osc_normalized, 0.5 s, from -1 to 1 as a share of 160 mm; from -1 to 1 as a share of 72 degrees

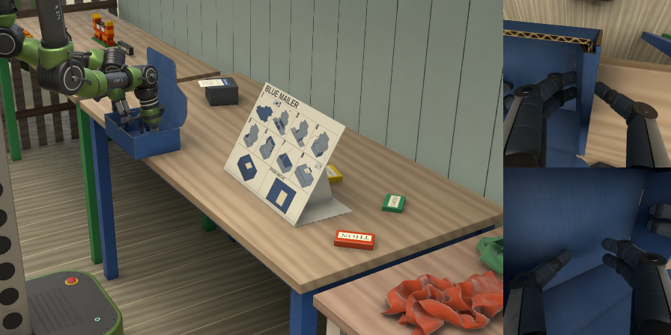R 424 -18 34, 12 51 -85, -9 86 51, 40, tips 0 -29 145, 12 27 147, -12 28 147. L 393 129 36, 13 -15 -98, 1 99 -15, 18, tips 0 16 143, 12 -20 146, -12 -19 146. Base. Camera -486 -2206 995, 47 78 -42, 86 -51 0

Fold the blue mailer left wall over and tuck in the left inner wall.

[0.000, 0.000, 0.000, 0.000, 0.000, 0.000, -0.05, 0.000, 0.000, 0.000, 0.000, 0.000, 0.000, 0.000, 0.000, 0.000, -0.002, 0.025, 0.005, -0.112, -0.004, -0.014, 1.00, 0.000, -0.019, -0.005, 0.000, 0.036, -0.011, 0.000, 0.038, -0.017, 0.000, 0.000, 0.000]
